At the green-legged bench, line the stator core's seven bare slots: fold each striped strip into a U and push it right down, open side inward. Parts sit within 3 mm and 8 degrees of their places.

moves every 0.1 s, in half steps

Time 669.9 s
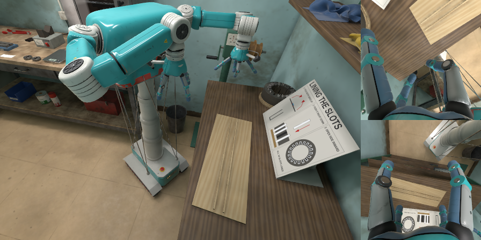C545 R498596385501600500572500569126t500427623i572500623m500572623r428500623e438568351 L571610445500600500490500401034t500524623i596500608m500477623r404500608e585574514

R498442499e502456501 L498442499e498450496
R498450499e502458501 L500448497e500454497
R499462502e500468500 L499460502e500464500
R497464503e502472501 L497466503e499468502
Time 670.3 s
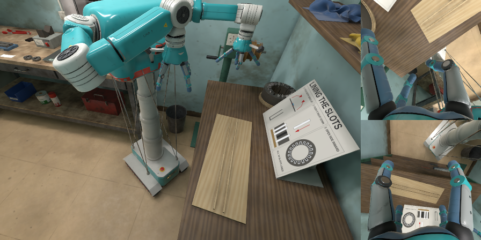C545 R498587385500600500572500569126t500427623i572500623m500572623r428500623e438559352 L571601444500600500490500401034t500524623i596500608m500477623r404500608e585564513

R497464503e500472500 L499466502e498468499
R497472500e498474499 L498472499e500470500
Re498490499
hold
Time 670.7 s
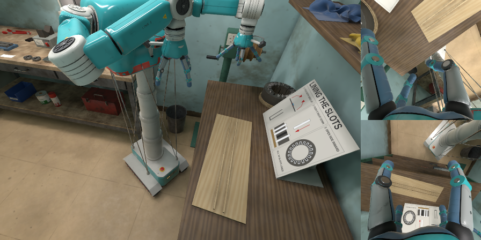C545 R497582385500600500572500569126t500427623i572500623m500572623r428500623e438555352 L571596444500600500490500401034t500524623i596500608m500477623r404500608e585558513

hold
hold
hold
R499496502 L503520490500486500500t500505501m500495500e499498494
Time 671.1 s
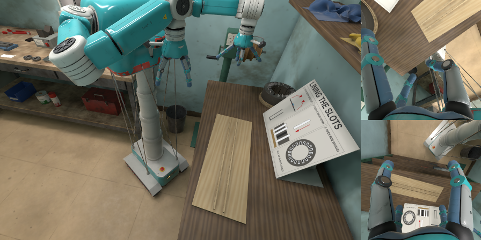C545 R497582385501600500572500569126t500427623i572500623m500572623r428500623e438555352 L571597444500600500491500400034t500524623i596500608m500476623r404500608e585558513

L508544478500472500500t500513501m500487500e499504486
L510558472500466500500t500512500e498516480
L511560471500462500500e497528479
L511560471498462499500e495532478
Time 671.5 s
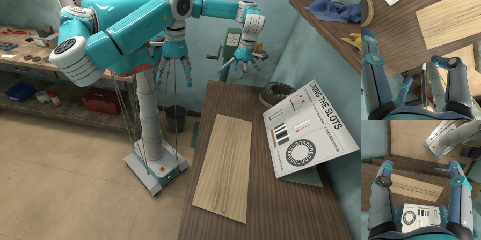C545 R498582384501600500572500569126t500427623i572500623m500572623r428500623e438555352 L574610437499600501518501402058t500536623i596500608m500465624r404500608e585561509

L509560471498462499500e492538475
L509562471498462499500e492536475
L510560469498462499500e490534474
L510562469500462500500
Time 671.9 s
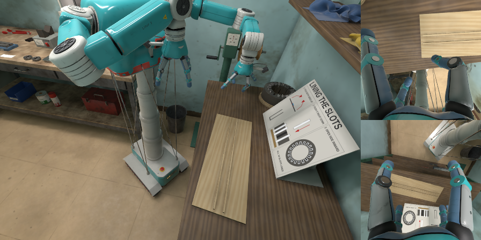C545 R498582385501600500572500569126t500427623i572500623m500572623r428500623e438555352 L576624431500600500545500411059t500537623i596500608m500464623r404500608e583569504

L510560469500462500500
L510560472498464499500
L509562474498464499500
L509562474498462499500
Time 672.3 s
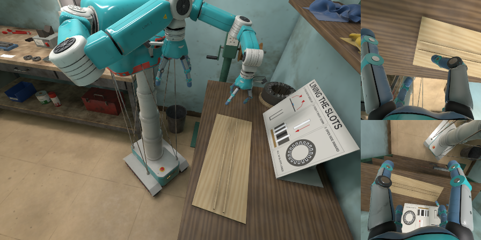C545 R498582385501600500572500569126t500427623i572500623m500572623r428500623e438555352 L578636425499600500565501424059t500537623i596500608m500464623r404500608e580577497

L509564474498462499500
L508566478498462499500
L506566484498462499500
L503566490498464499500
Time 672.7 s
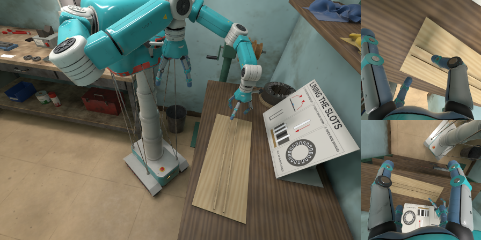C545 R498582385501600500572500569126t500427623i572500623m500572623r428500623e438555352 L580653420500600500586500449059t500537623i596500608m500464623r404500608e575584491

L499564494500464500500
L500558497500466500500
L500548500498472499500
L499526502
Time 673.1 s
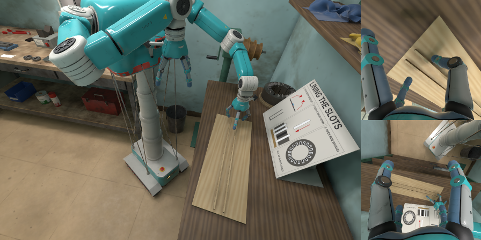C545 R498582384501600500572500569126t500427623i572500623m500572623r428500623e438555352 L581665419500600500595500469059t500537623i596500608m500464623r404500608e570591488

L497508503500496500500
hold
hold
hold
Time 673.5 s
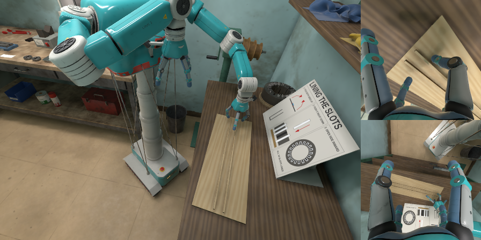C545 R498582385501600500572500569126t500427623i572500623m500572623r428500623e438555352 L580666419500600500595500470059t500537623i596500608m500464623r404500608e570592488

hold
hold
L500494500
hold
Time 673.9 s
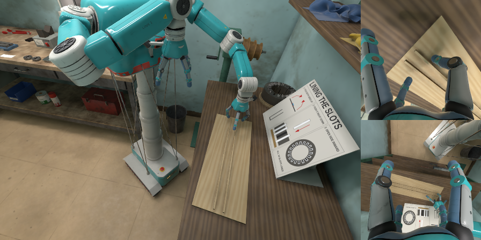C545 R498582385501600500572500569126t500427623i572500623m500572623r428500623e438555352 L581665419500600500595500470059t500537623i596500608m500464623r404500608e570592488

hold
hold
L496510505
L495522506
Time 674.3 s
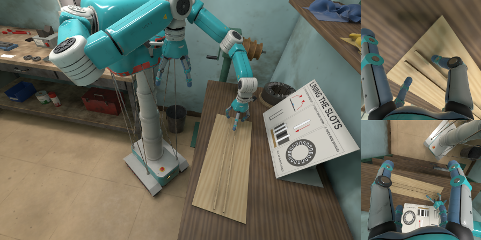C545 R498582385501600500572500569126t500427623i572500623m500572623r428500623e438555352 L580667419500600500595500470059t500537623i596500608m500464623r404500608e570592488

L498524506
L499516502
L499510502
L499506502
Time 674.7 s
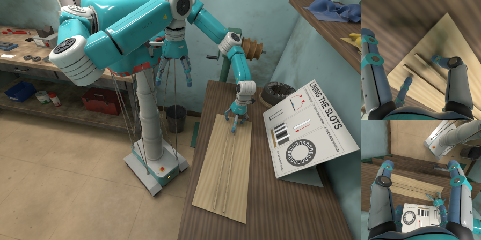C545 R498582385501600500572500569126t500427623i572500623m500572623r428500623e438555352 L580671420500600500595500470059t500537623i596500608m500464623r404500608e568594487

hold
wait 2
Lt500495500m500506500
hold
Lt500495500m500506500
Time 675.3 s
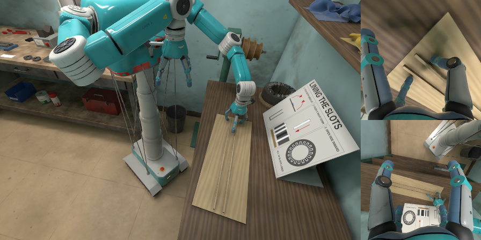C545 R498582385501600500572500569126t500427623i572500623m500572623r428500623e438555352 L580671420500600500595500470052t500533623i596500608m500467624r404500608e568594487

Lt500495500m500506500
Lt500495500m500506500
Lt500495500m500506500
Lt500495500m500501499
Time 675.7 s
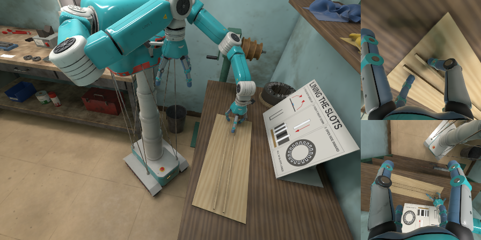C545 R498582385501600500572500569126t500427623i572500623m500572623r428500623e438555352 L580671420500600500595500470042t500528623i596500608m500472624r404500608e568594487

Lt500495500m500500499
Lt500495500
Lt500499500m500502500
Lt500495498i498500502m500511497r502500501
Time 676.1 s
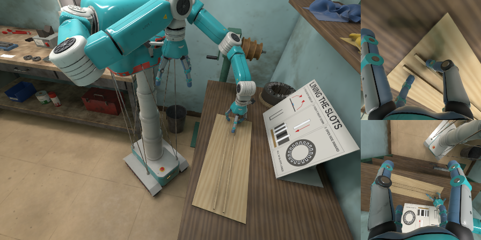C545 R498582385501600500572500569126t500427623i572500623m500572623r428500623e438555352 L580671420500600500595500470038t500523623i596500608m500472623r404500609e568594487

Li497500503r503500502
Lt500495498m500511497r504500504
Lt500495498r502500502
Li498500501m500509497r503500503
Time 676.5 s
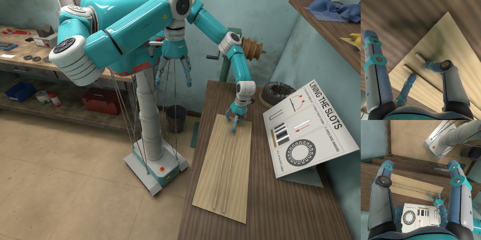C545 R497582385501600500572500569126t500427623i572500623m500572623r428500623e438555352 L580671420500600500595500470029t500519622i593500611m500477622r407500612e568594487

Lt500496498i498500502m500510496r504500503
Lt500495498i498500502m500511496r503500502
Lt500494497i496500503m500512495
Lt500493497i498500502m500514494r503500502
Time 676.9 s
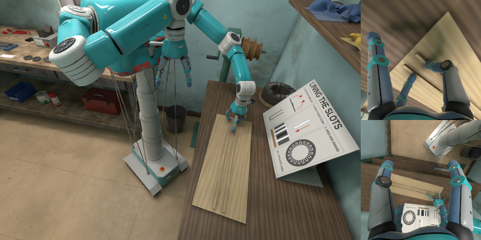C545 R497582385501600500572500569126t500427623i572500623m500572623r428500623e438555352 L580671420500600500595500470029t500519621i589500614m500477622r411500614e568594487

L500498503t500492497m500515494r504500503
L500494503t500491496i501500499m500516493r505500503
L500492503m500517492
L500490503t500489495m500519491r503500502
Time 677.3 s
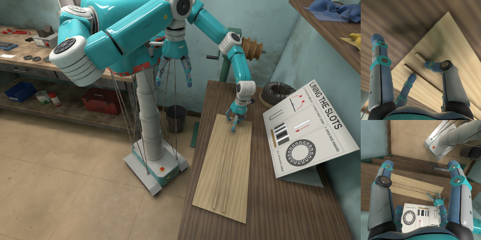C545 R498582384500600500572500569126t500427623i572500623m500572623r428500623e438555352 L580671420500600500595500470029t500519622i587500616m500477622r416500617e568594488

L499488502t500488494i501500499m500520490r503500502
hold
L499492502500498500500t500486493i501500499m500522489r503500501
hold
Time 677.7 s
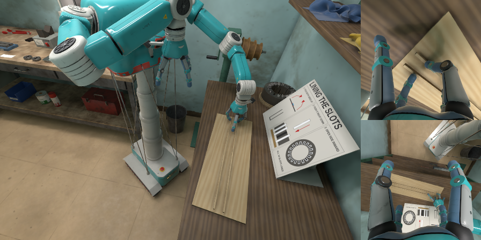C545 R498582384501600500572500569126t500427623i572500623m500572623r428500623e438555352 L580670420500600500595500470029t500519622i584500618m500477622r419500619e569594488

Lt500485492i502500499m500524487r503500501
Lt500484491m500525486r503500501
Lt500483490i502500499m500526485r503500502
Lt500486492i502500498m500523487r500500501
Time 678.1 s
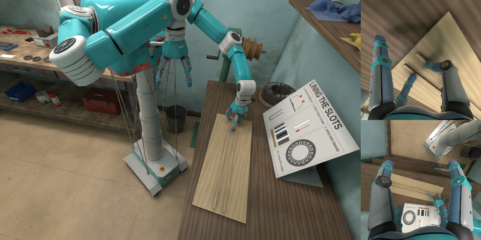C545 R498582385501600500572500569126t500427623i572500623m500572623r428500623e438555352 L580670420500600500595500470029t500520622i585500618m500478622r422500620e569594488

Lt500497497i504500497m500510495r492500496
Lt500511501i506500496m500493500r486500492
Lt500516501i508500494m500486501r489500493
Lt500515502i506500495r490500492
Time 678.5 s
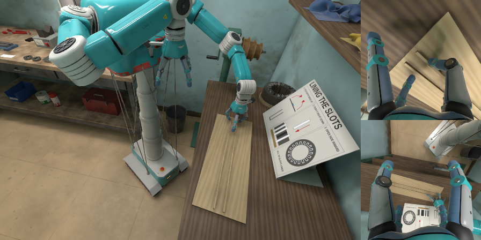C545 R497582385501600500572500569126t500427623i572500623m500572623r428500623e438555352 L580669420500600500596500471047t500531623i591500613m500471623r410500614e569594488

L499498502r493500494
Li503500497
L499498502i503500497
Li504500496
